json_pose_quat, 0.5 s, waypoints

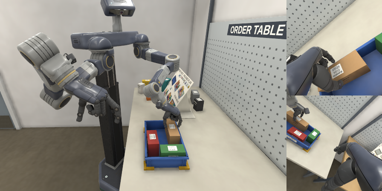R 362 -541 1170, 0 0 -100, 87 50 0, 96, tips 15 -12 123, 23 106 124, 6 106 125, -10 40 67, -22 39 60. L 469 -134 931, 0 -1 -100, -86 -52 0, 37, tips 15 -11 124, 15 -82 126, 6 -44 63, -10 -43 56, -22 -42 50. Base. Camera 692 -823 1421, -47 79 -40, 87 50 -2
{"right": {"position": [0.362, -0.541, 1.170], "rotation": [0.002, -0.500, -0.866, 0.000], "gripper": 0.096, "thumb": [0.015, -0.012, 0.123], "index": [0.023, 0.106, 0.124], "middle": [0.006, 0.106, 0.125], "ring": [-0.010, 0.040, 0.067], "little": [-0.022, 0.039, 0.060]}, "left": {"position": [0.469, -0.134, 0.931], "rotation": [0.001, 0.870, -0.492, 0.003], "gripper": 0.037, "thumb": [0.015, -0.011, 0.124], "index": [0.015, -0.082, 0.126], "middle": [0.006, -0.044, 0.063], "ring": [-0.010, -0.043, 0.056], "little": [-0.022, -0.042, 0.050]}, "base": [0.000, 0.000, 0.000]}

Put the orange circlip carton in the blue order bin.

{"right": {"rotation": [0.002, -0.500, -0.866, 0.001], "middle": [0.005, 0.106, 0.125], "ring": [-0.010, 0.040, 0.066], "little": [-0.021, 0.039, 0.060]}, "left": {"position": [0.468, -0.134, 1.030], "rotation": [0.001, 0.870, -0.493, 0.003], "gripper": 0.051, "thumb": [0.015, -0.001, 0.124], "index": [0.015, -0.091, 0.126], "middle": [0.006, -0.044, 0.074], "ring": [-0.010, -0.040, 0.065], "little": [-0.021, -0.040, 0.059]}}
